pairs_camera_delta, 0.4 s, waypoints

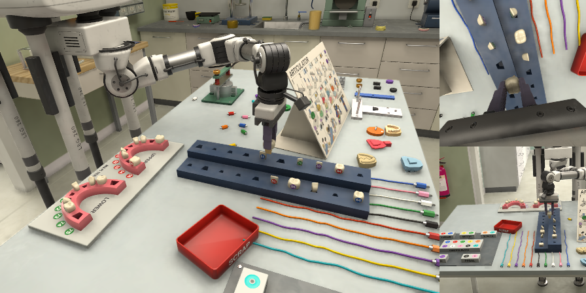R 135 -13 796, 5 85 53, -46 49 -74, 26. Base. Camera 531, -5 -85 -52

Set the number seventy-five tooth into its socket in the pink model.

position x=-159 y=+30 z=-45 rotation rx=-0.1 ry=+1.1 rz=+0.7 grip=-26 | base forward=+0 left=+0 turn_left=+0.0
